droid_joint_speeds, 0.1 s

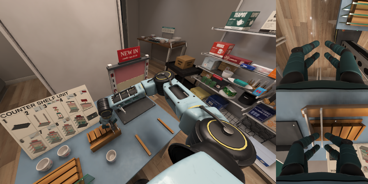R joints 87 36 -107 103 68 -68 -14, 498 -122 834, 25 -2 -97, 6 100 0, 11, tips 19 -14 130, 19 14 131, -19 14 131, -19 -14 131. L joints 95 133 -84 130 -86 100 -93, 204 500 983, 0 0 -100, 0 -100 0, 12, tips 19 15 131, 19 -14 131, -19 -14 131, -19 14 131. Torso joints 676. Base. Head -40 40. Camera 117 -53 1386, 59 -49 -64, -64 -77 0

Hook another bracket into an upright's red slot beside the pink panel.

[-0.04, -0.06, -0.14, -0.10, -0.06, 0.16, 0.04, 0.90, 0.000, 0.000, 0.000, 0.000, 0.000, 0.000, 0.000, 0.000, 0.000, 0.000, 0.000, 0.000, 0.00, 0.00, 0.00, 0.00, 0.00, 0.00, 0.00, 0.89, 0.000, 0.000, 0.000, 0.000, 0.000, 0.000, 0.000, 0.000, 0.000, 0.000, 0.000, 0.000, -0.001, 0.000, 0.000, 0.00, 0.00, 0.00]
